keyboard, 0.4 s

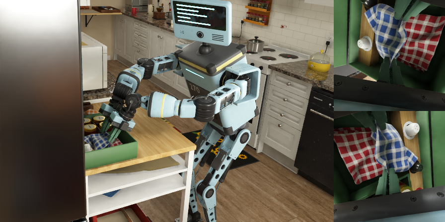R -256 760 1525, -37 86 -35, -75 -50 -44, 3. L -208 759 1440, -48 86 -15, 76 49 43, 3. Base. Camera 848, 2 39 92, 100 -6 0

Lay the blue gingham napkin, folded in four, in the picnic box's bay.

R> d23 f21 w13 i6 l10 x3 L> d23 f21 w13 i6 l10 x3
